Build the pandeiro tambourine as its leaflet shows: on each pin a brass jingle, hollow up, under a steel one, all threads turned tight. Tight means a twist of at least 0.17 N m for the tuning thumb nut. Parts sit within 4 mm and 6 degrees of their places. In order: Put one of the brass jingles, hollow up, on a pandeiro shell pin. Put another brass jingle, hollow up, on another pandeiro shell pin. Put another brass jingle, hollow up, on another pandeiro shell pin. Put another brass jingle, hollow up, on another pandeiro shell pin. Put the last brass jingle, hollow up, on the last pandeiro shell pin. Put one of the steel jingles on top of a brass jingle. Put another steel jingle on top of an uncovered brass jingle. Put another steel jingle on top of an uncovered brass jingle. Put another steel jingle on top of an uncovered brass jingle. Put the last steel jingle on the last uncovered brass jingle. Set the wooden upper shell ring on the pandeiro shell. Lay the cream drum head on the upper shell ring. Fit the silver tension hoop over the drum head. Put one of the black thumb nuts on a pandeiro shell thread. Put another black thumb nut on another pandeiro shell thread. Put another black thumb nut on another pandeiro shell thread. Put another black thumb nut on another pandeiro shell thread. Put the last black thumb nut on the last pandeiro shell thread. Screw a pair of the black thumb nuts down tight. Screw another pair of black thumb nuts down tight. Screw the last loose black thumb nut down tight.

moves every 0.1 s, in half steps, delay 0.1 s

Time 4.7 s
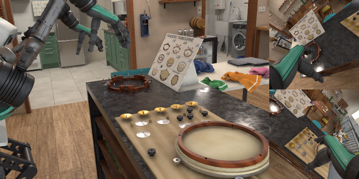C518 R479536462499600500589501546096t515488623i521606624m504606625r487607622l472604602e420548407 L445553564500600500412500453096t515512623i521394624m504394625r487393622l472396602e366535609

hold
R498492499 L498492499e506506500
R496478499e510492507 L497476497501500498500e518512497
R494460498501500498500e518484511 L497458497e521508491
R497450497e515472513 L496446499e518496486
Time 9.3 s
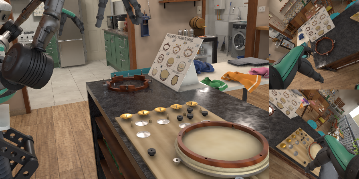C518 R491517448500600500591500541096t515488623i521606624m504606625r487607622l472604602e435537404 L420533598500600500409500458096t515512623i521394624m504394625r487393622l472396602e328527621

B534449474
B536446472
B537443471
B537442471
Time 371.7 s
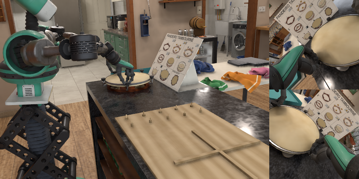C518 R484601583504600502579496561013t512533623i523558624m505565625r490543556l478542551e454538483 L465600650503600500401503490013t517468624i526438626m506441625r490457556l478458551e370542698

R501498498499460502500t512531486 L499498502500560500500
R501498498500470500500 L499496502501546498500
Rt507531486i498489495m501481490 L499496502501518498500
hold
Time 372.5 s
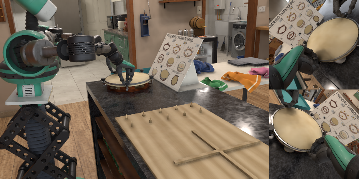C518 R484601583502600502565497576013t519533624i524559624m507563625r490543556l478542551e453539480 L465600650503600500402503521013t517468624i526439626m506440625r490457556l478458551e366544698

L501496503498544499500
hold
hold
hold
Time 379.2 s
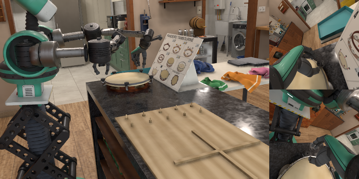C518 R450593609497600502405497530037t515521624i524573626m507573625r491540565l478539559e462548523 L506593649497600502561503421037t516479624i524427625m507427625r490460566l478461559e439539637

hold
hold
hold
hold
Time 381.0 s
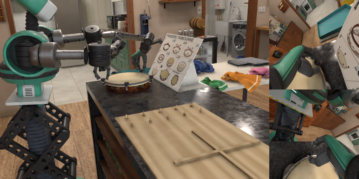C518 R450599607497600501405497530037t515521624i524573626m507573625r491540565l478539559e462551521 L506598649498600503561504421037t516479624i524427625m507427625r490460566l478461559e439542636

hold
Rt500502500i500496500m500497500 L500500500t499498500i499501500m500503500
Rt500508500i500491500m500491500 L501502503t499492500i499507500m500509500
Rt500511500i500488500m500488500 Lt500489500i500510500m500512500
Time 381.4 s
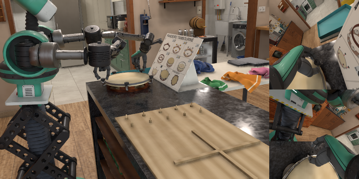C518 R450600607497600502405496530034t515522624i524571626m507571625r491540565l478539559e462552521 L506599649498600503561504421035t515478624i524428625m507429625r490460566l478461559e439542636

Rt500510500i500494500m500495500 Lt500490500i500510500m500505500
R498500499t500503500i499495500m500498500 Lt500497500i500504500m500505500
Ri499497499m499497499 Lt500500499i500499500m500501499
Rt500506498i499495498m499494498r499500499l500500499 Lt500495498i499501499m500504498
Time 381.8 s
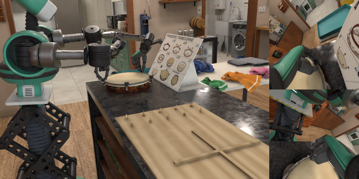C518 R450600607497600502405496530019t515529625i524562626m507564626r491540565l478539559e462552521 L506599649498600503561504421020t515471625i524436625m507437626r490460566l478461559e439543636

Rt501509497i499495498m500494497r500500497l501500497 Lt501489497i499504499m499506498r500500497l501499498
Rm500495498r500500497 Lt501492499i499503500m499504499
Rt501510497i499495499m500494498r500500497 Lt501492498i500503499m500504498r500500497l501499497
R500500500500504500500t500506499i500496499m500496499r500500497l500500498 L498500499500504500500t500491498i500504499m500504498r500500497
R500500500500518500500l500500498 L500500500500518500500t500490497m500505498l500500498
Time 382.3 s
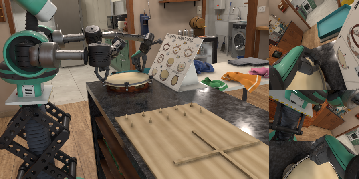C518 R450600607497600502405496530017t515530624i524561625m506562625r490540562l479539557e462552521 L506599649498600503561504421018t515470624i523437625m506438625r491460563l479460557e439543636

R500502500500536500500e502492467 L500500500500536500500i499505499r500500497l500500498
R500502500500560500500r500501499l500501498 L498500499500560500500r500500497l500500498
R503500499500582500500i499497499l500501499 L497500501500582500500e466446582
R503502499500594500500t502507498 L497500501499594502500m500506498r499499498l500499498
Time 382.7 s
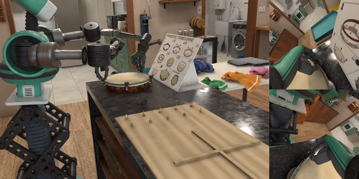C518 R450600607497600502416497554017t514530624i524560625m507563625r490540560l479540554e462550514 L506599649499600504538504408017t515469624i524437625m506438625r491460560l479460554e436537646

R503502499500602500500m499495498e489446432 L498500499499600502500t500488497i499506498m500507498l500499498
R503502499500596500500t501506498m499494498l500500501e488424452 L498500499499594502500t500487497i499507498r500499498
R503500499503582499500i499495499 L498500499500582500500r500499499l500499498
R503502499503574499500 L499502497500574500500t499491497i499506498l500499499e453488556
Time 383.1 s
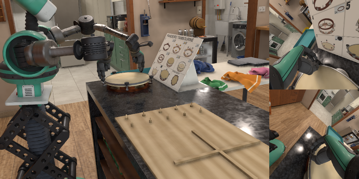C518 R450600607499600502471497596017t515531624i524562625m506563625r490541560l479540554e461540500 L506598649501600504469504405016t516469624i524437625m506438625r490459557l478459552e426528663

R501502498500576500500e498492499 L499502497497576501500t499496499i499504499m500504499r500499500l500500501
R501502498500580500500e508544507 L499502497497580501500r500499502
R503502499500586500500 L499502497500584500500l501501502
R503502499500594500500 L499502497500592500500t499495499r500500502l501501502e445512550
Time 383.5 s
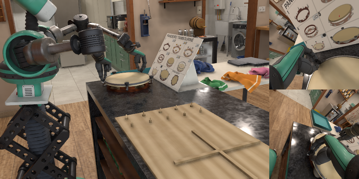C518 R450600607500600503527497596016t515530624i524560625m506562625r490541560l478540555e460537499 L506598649503600502422503437017t516469624i523436625m506438626r490458557l478459552e415526676

R501500498500598500500 L499502497497596501500m500505498r500501502
R500500500501590498500i499498499m500497499r499500501 L497502496497588501500
R500502500499580497500 L499502497498578499500t499496499l500500501
R498502499498574499500e498492583 L501502498498574499500
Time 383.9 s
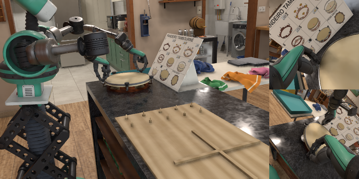C518 R450600607502600503582497558016t514529624i524559625m506561625r490541560l478540555e462540512 L506598649503600501400503499016t515468624i523436625m506437626r490459560l479460554e406530684

R498502499497572501500 L501502498497572501500t501496499e500548509
R497502501497574501500e491502579 L499502497497572501500i500503499e510566503
R496502500497578501500e482482582 L500504500500578500500t501494499m500505499e523574492
R496502500497588501500e474468584 L499504502499590502500
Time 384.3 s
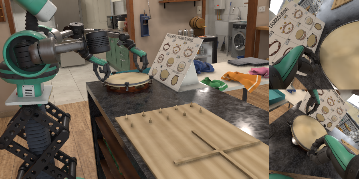C518 R451600607503600501600497506016t514530624i523560625m506562625r490541561l478540555e461539529 L506598649503600499414503551014t514468624i523440624m506439625r490459560l479460555e405540686

R496502500497596501500 L499504502499596502500t501494498
R496502500498596504500e478512565 L500506500499596502500t500494498i500501500m500505498
R496502500498586504500t502505499m500494498e476498555 L501506498499586502500t500495498
R494502499499554502500 L497506496499554502500t500495499i500502500m500505498r500499499l500500499
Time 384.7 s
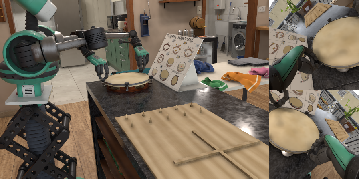C518 R451600607503600499582497442015t514532623i524561625m506563626r490541561l478540555e456537544 L506598649502600497466503594009t516464623i523441624m506439626r490459560l478460555e418548677

Re492494514 L496506498501520503500t500495499m500505498r500499498l500500498
Lt500493498i500502499m500505497l500499498
Lt500492497m499506497r499499498
R495502502 Lt500493497r499499498l500499498
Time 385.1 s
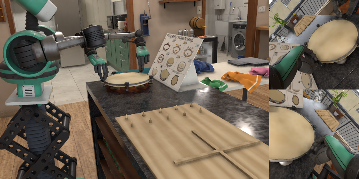C518 R451599607504600498565496424015t516531623i524561625m506562625r490541561l478540555e454535548 L506598649501600497489503599007t516463623i523442624m506440625r490458559l478459553e425549669

Rt500503500m500496499 Lt500494498m500506498
R495500502498500504500t500501500i500499500m500499500 L497502501t500499500i500498501m500501499r500501501l501501501
R495498502498498504500t500499500i500501500m500501500 L497500501499498502500t500508501i500491501m501494499r500502504l501502503
R496498500499484502500t500499500i500501500 L497500501499484502500t499514502i500487502m500488500r500502507l500501504
R496498500500464500500t500498500i500502500m500501500 L497500501499462502500t499516502i500489501r500501504l500501503
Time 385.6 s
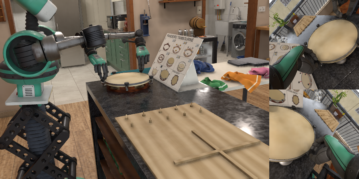C518 R451599607502600497566496425017t516531624i524562625m507564626r490541561l478540555e454536548 L506598649501600497489503599009t515464623i523440624m506439625r490458559l479460553e425549669

R498498499500434500500t500497500i500502500m500502500e516496463 L497500501499432502500t500512501
R498498499500410500500t500494500i500507500m500507500r500500501l500500501e527512439 L498498499500410500500t500504500m500498500r500500502l500500502
R498500499500406500500t500493500i500508500m500509499r500500502l500499502 L497498496500406500500
R501498498501412498500m500506499r500499503l501499503 L497498496498410499500t500499500r500500502l501500502e444464540
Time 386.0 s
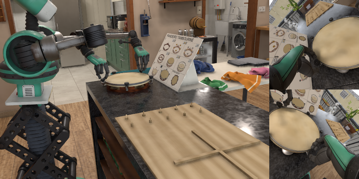C518 R450599607503600499592497461023t516528624i524565625m507567626r490541561l478540555e457535541 L506598650501600498446502584036t515479624i523429625m506428625r490460563l478460556e413548681

R504498497501416498500r500499503l501499503 L499498497499416497500r500500502l501500502
R501498498501420498500t499499501r500500502 L499498497499420497500
R501500498500422500500r500500502 L499500497500422500500l500500501
R503500499500418500500m500499500l500500501 L500500500499418502500
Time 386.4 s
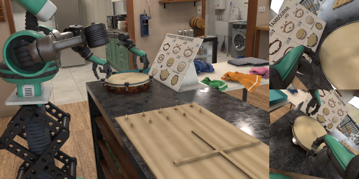C518 R450599607504600501597496524035t515522624i524572626m507573625r490540564l479539559e461533525 L506598649503600499407503536035t515478624i523429625m506428625r490460566l479460559e404540687

R503500499500414500500 L500500500500412500500
R504500497500410500500r500500501e493502416 L503500499502406501500
R504500497499406502500 L503498499502404501500
R503500499499408502500e491500442 L502500501502406501500
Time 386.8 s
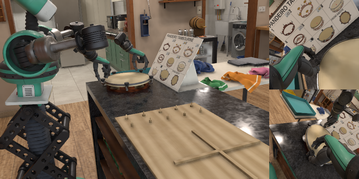C518 R450599607503600502563497577035t515522625i524572626m507572625r490540566l478539559e461533507 L506598649503600500404503473035t515478624i523429625m506428625r490460566l478460559e407537685

R503498499502418501500 L502498501503416499500
R502498501502426501500 L500498500502422501500
R502500501501428503500 L500500500501424503500
R504498502501426503500e509566500 L500500500501424503500
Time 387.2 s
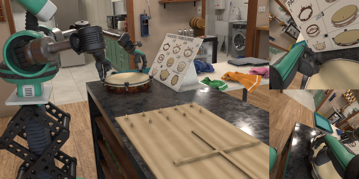C518 R450599606502600502505498600034t515522625i524572626m507572625r490540566l478539560e459533499 L506598649503600502439504421035t515478624i523429625m506428625r490460566l478460559e419536675

R504500502501424503500e511594513 L500502500501424503500
R503502499499416502500 L501500498501416503500
R500500500499404502500 L501500498501404503500e555522409
R497498501499408502500 L498498499501408503500
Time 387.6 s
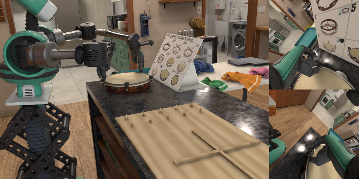C518 R451599606499600503450497586034t515522625i524572626m507572625r490540566l478539560e461549503 L506598649501600503492503400035t515478624i523429625m506428625r490460566l478460559e429539662

R496498503499420502500 L498500499501422503500
R499500502500430500500 L498502499500432500500
R499500502500446500500 L498500499500446500500
R500500500500472500500 L498498499500472500500
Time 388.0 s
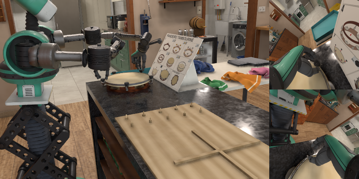C518 R450599607496600502409496541034t515522625i524572626m507572625r490540566l478539560e462554518 L506598649498600503551503414035t515478624i523429625m506428625r490460566l478460559e438544643

Le503496486
hold
hold
hold
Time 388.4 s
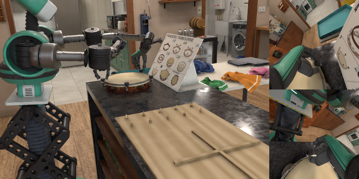C518 R450599607496600501405496530034t515522625i524572626m507572625r490540566l478539560e462554521 L506598649498600503561503421035t515478624i523429625m506428625r490460566l478460559e439545637

R499506497t500506500i500494500m500496501 L498508499t500495500i500505500m500505500
R499510493i500489500m500490501 L497514496t500489500i500511500m500510500
R499508493498502499500t500506500i500494500m500489500 L497510496500502500500t500497500i500501500m500501500
R499502497500506500500t500506500i500494500m500493500 L498502499500506500500t501492498i500504499m500503499r500500498l501500499
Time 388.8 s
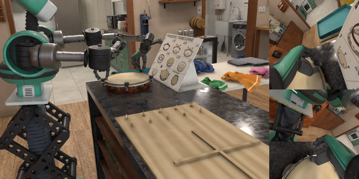C518 R450600606496600501405496530026t515526625i524566626m507568626r490540566l478539560e462555521 L506599649498600503561503421026t515474624i523433626m506433625r490460566l478460559e439545638

R500500500500518500500t500505500m500499499e502492480 L497500501500518500500t500501500i500501500m500504500r500501500l501500501
R500500500500536500500t500503499i499497499m499496498 L498500499500536500500t500501500i501500500m500504500
R501500498500562500500t501508497i499496498m499493497r500500498l501500498 L500500500500562500500i500499500m500504500r500500501
R501500498501584498500t502513495i499494497m499490496r500500497 L500498500500582500500t500496499i500502499m500500499r500499500l500500499e465464584
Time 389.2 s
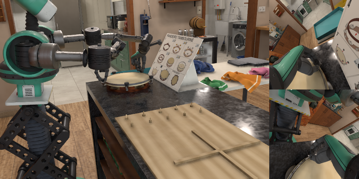C518 R450601606496600501410496543018t514530625i524561626m507565626r490540566l478539560e462554516 L506600648498600503549504413021t516472624i524435626m506437625r490460566l479461560e437544645

R503500499501594498500i499494498m500490496l501500497 L497498501499592502500t500490498i499506499m500502499r500500497l500500497
R502498501500596500500r500500497e491458433 L498498499499594502500t501485496i499508498m500504498r500500497
R500498500502592501500r500500497l501500497 L498500499500590500500r500500497l501500497
R500498500503584499500t500512497 L498500499500584500500i499509498m500505499r500500497e449486568
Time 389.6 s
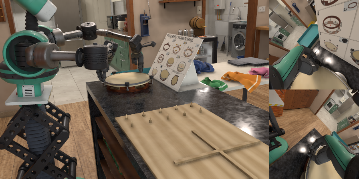C518 R450601606499600502455497589016t516531624i524561625m507564626r490540563l479539557e461549501 L506600649500600504486504401017t516469624i524436625m506438624r490460564l479460557e429537662

R500500500500580500500r500500497l500501498e495484484 L498500499498580499500t500489497r500500497l501499498
R500500500500582500500l500500498e500516500 L498500499497582501500m500505498r500500497l500500498
R500500500500586500500r500501497l500500498 L499500497499584502500r500500497l500500498
R500498500503592499500 L499502497498590499500e442504551
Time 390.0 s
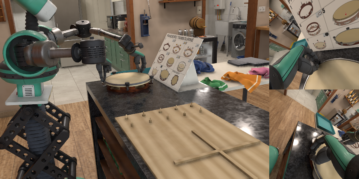C518 R450601606500600502515498599016t515530624i524560625m507563625r490540559l479540554e460545497 L506600649502600503431504428016t516468624i524436626m506439625r490460561l479460555e417535676

R501498503501600498500r500501498l500501498 L499500497498598499500r500499497l500499498
R501498503500598500500 L498500499498596499500
R499498502500588500500 L498502499497586501500
R499498502500580500500t501514496i499497499m499492497r500502499l500501499e503504586 L499500497497578501500r500499499l500499499
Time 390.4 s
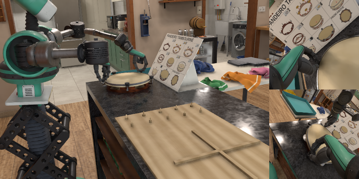C518 R450601606502600502575497566016t515530624i523559625m507562625r490541557l478540552e462547508 L506600649503600501401503489016t515468624i524436626m506438625r490460557l479459552e406537686

R499498502498576499500 L501500498498576499500
R497498501498574499500e492484585 L501500498498576499500
R496498503498576499500e486456584 L501500498497576501500t503489497r499498499l500500499e521550491
R496500503497584501500e478438590 L500500500499584502500
